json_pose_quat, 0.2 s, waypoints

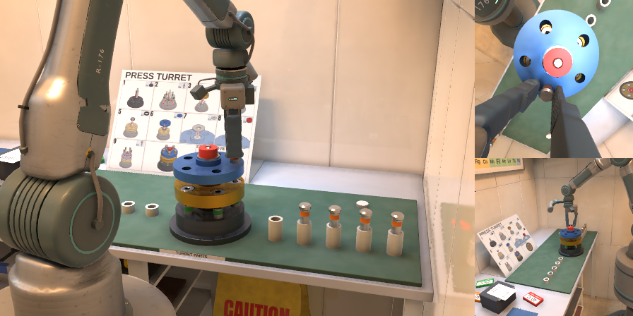R 517 30 185, 3 0 -100, 82 57 2, 27. Base. Camera -405 -563 556, 80 50 -34, 53 -85 -1
{"arm": {"position": [0.517, 0.030, 0.185], "rotation": [0.012, 0.463, 0.886, 0.007], "gripper": 0.027}, "base": [0.000, 0.000, 0.000]}

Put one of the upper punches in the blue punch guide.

{"arm": {"position": [0.519, 0.031, 0.187], "rotation": [0.007, 0.463, 0.886, 0.010], "gripper": 0.032}}
